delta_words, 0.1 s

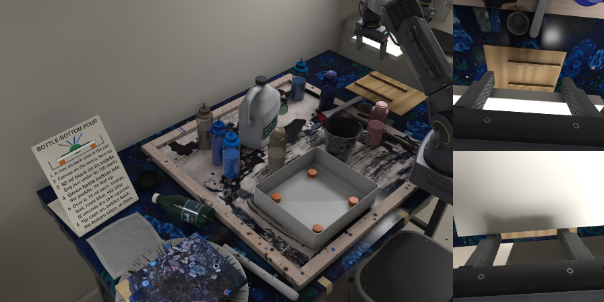R 719 808 1665, -16 98 -14, -65 0 76, 74. L 538 809 1538, 19 97 17, -65 -1 76, 89. Base. Camera 1854, 0 64 76, 100 0 0

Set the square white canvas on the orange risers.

R left 2 near 1 tipaway 0 L right 3 away 3 tipaway 0 close 1 B500500500
